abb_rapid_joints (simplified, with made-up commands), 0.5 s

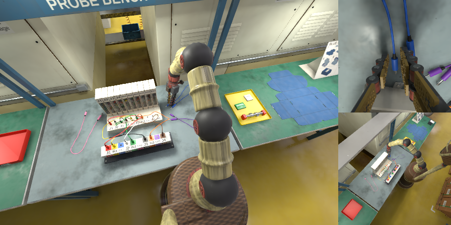R joints 2 49 10 84 11 48 -122, 656 19 26, -16 14 -98, -92 -39 10, 22. Torso joints 242. Base. Camera 47 176 918, 50 -12 -86, -23 -97 0
MoveAbsJ [1.9,48.7,9.7,83.9,10.8,47.7,-122.4], v10, fine, tool0;
g_MoveTo 22.1;
Set_torso [241.6];
Set_base [0.0,0.0,0.0];

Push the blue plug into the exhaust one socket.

MoveAbsJ [1.7,49.0,9.9,83.7,10.7,47.4,-122.8], v10, fine, tool0;
g_MoveTo 7.1;
Set_base [0.0,-0.2,0.0];
